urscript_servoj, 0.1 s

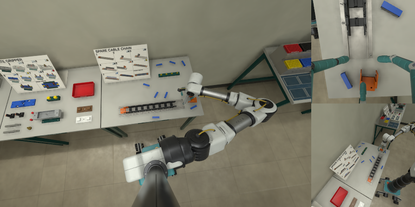R joints 59 84 -79 134 73 -78 93, 379 -380 76, 0 0 -100, 75 -66 0, 74, tips 0 -43 199, 37 22 199, -38 22 200. Torso joints 446. Base. Camera 32 -26 1095, 35 -10 -93, -28 -96 0
servoj([1.0247, 1.4732, -1.3760, 2.3343, 1.2794, -1.3537, 1.6154])
rq_move(147)
set_thumb([0.000, -0.043, 0.199])
set_index([0.037, 0.022, 0.199])
set_middle([-0.038, 0.022, 0.200])
set_torso([0.446])
set_base([0.000, 0.000, 0.0000])

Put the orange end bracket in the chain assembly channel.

servoj([1.0008, 1.5687, -1.3677, 2.2202, 1.3350, -1.2767, 1.4576])
set_middle([-0.038, 0.021, 0.200])
